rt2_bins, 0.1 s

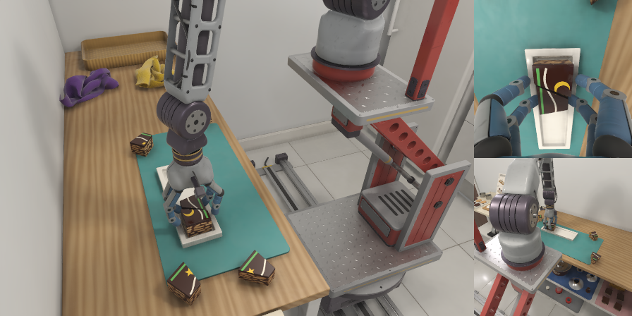R 654 182 48, 0 0 -100, 100 4 0, 70, tips 18 -43 147, 18 43 147, -18 30 147, -18 -30 147. Base. Camera 758 756 651, -27 -74 -62, -94 34 0

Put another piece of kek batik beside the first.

0 128 128 127 128 128 128 113 128 128 128 128 128 128 128 128 128 128 128 128 128 128 128
